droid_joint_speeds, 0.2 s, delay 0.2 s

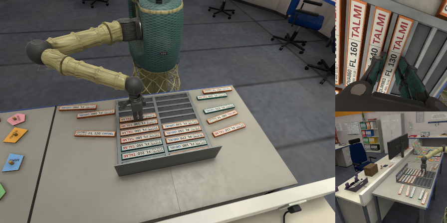R joints 103 59 74 123 -87 -82 155, 611 -244 31, 0 0 -100, -100 3 0, 34. Torso joints 542. Base. Camera 1237 -272 817, -61 20 -77, 25 97 5

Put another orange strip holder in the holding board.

[0.01, 0.00, 0.00, 0.00, 0.01, -0.01, -0.01, 0.70, 0.000, 0.000, 0.000, 0.00]
